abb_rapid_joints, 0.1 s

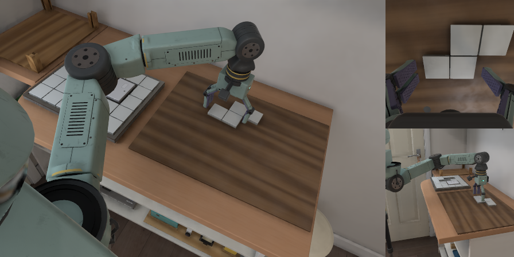R joints -44 100 81 92 79 99 128, 759 -28 30, 0 0 -100, 4 -100 0, 113. Torso joints 577. Base. Camera 185 -197 644, 57 27 -77, 54 -84 11
MoveAbsJ [-44.1,100.4,81.0,92.3,79.2,98.5,127.9], vmax, fine, tool0;
g_MoveTo 112.6;
Set_torso [577.3];
Set_base [0.0,0.0,0.0];

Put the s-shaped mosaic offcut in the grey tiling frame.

MoveAbsJ [-44.0,100.0,81.4,92.4,79.6,98.1,127.8], vmax, fine, tool0;
g_MoveTo 105.6;
